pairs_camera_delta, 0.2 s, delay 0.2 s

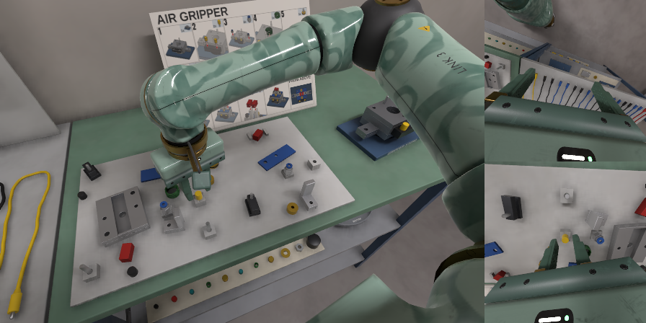R -89 54 473, -1 66 75, -81 44 -39, 29. L -446 212 62, 0 66 75, -88 36 -32, 110. Base. Head -29 49. Camera 1310, 0 -66 -75

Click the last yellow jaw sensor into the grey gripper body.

R: position x=-1 y=+10 z=+13 rotation rx=-0.4 ry=+0.3 rz=-0.3 | L: position x=+0 y=+0 z=+0 | base forward=+0 left=+0 turn_left=+0.0
